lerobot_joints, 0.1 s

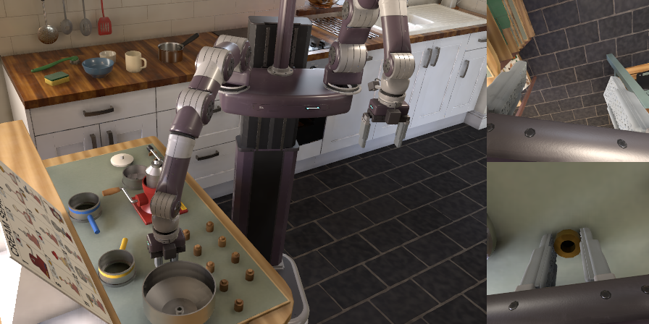R joints 24 84 18 39 0 38 -39, 522 -397 23, 1 -1 -100, -26 97 -1, 31. L joints 2 13 14 112 0 41 -1, 405 197 363, 0 0 -100, 0 100 0, 94. Torso joints 924. Base. Camera 1521 -371 1012, -84 14 -53, 12 99 6
{"right_j1.pos": 24.2, "right_j2.pos": 83.6, "right_j3.pos": 18.4, "right_j4.pos": 39.5, "right_j5.pos": -0.2, "right_j6.pos": 37.6, "right_j7.pos": -39.3, "right_grip.pos": 33, "left_j1.pos": 1.5, "left_j2.pos": 12.9, "left_j3.pos": 14.1, "left_j4.pos": 111.8, "left_j5.pos": 0.0, "left_j6.pos": 41.2, "left_j7.pos": -1.5, "left_grip.pos": 100, "t1.pos": 924.1, "forward.pos": 0.0, "left.pos": 0.0, "turn_left.pos": 0.0}

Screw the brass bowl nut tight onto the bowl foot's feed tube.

{"right_j1.pos": 24.3, "right_j2.pos": 81.6, "right_j3.pos": 19.3, "right_j4.pos": 40.9, "right_j5.pos": -0.1, "right_j6.pos": 37.2, "right_j7.pos": -39.3, "right_grip.pos": 27, "left_j1.pos": 1.5, "left_j2.pos": 12.8, "left_j3.pos": 14.1, "left_j4.pos": 111.9, "left_j5.pos": 0.0, "left_j6.pos": 41.1, "left_j7.pos": -1.5, "left_grip.pos": 100, "t1.pos": 924.1, "forward.pos": -0.2, "left.pos": -0.1, "turn_left.pos": 0.0}
